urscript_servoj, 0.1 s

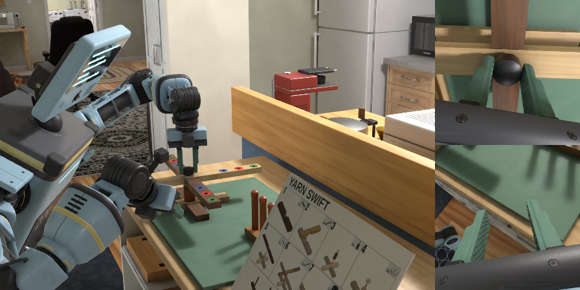R joints 90 65 -34 123 -73 72 -15, 460 -201 176, 26 72 -65, 94 -35 0, 44. L joints 152 49 -106 114 -69 90 165, 454 229 132, -1 0 -100, 97 23 -1, 31. Torso joints 346. Base. Camera 664 -1414 682, -7 96 -28, 100 6 -3
servoj([1.5690, 1.1277, -0.5897, 2.1544, -1.2718, 1.2496, -0.2567]) # right
rq_move(153) # right
servoj([2.6503, 0.8606, -1.8439, 1.9853, -1.1980, 1.5695, 2.8765]) # left
rq_move(184) # left
set_torso([0.346])
set_base([0.000, 0.000, 0.0000])

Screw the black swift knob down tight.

servoj([2.6377, 0.8627, -1.8275, 1.9863, -1.2043, 1.5784, 2.7697]) # left
rq_move(253) # left
set_base([0.000, 0.000, 0.0002])
